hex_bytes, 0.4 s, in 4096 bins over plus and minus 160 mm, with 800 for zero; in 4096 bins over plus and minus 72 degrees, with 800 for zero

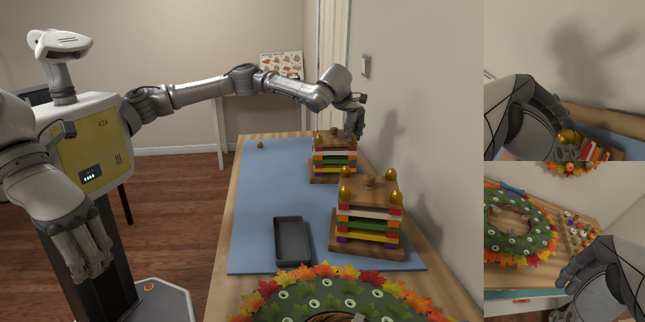R -248 298 351, 0 100 0, 79 0 -61, 30, tips 15 28 134, 25 73 135, 7 74 135, -11 74 132. L 336 388 966, 0 100 0, -69 0 -73, 17, tips 16 -33 134, 26 -67 136, 6 -67 135, -11 -61 131. Base. Camera 558, -3 42 91, 100 8 0

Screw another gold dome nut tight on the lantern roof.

8057FC7FD800800800B5F80080080080080080080080080080080080080180180080180AAB1FCB80D7A77CD7F48337E27FF8207EE800800800800800800
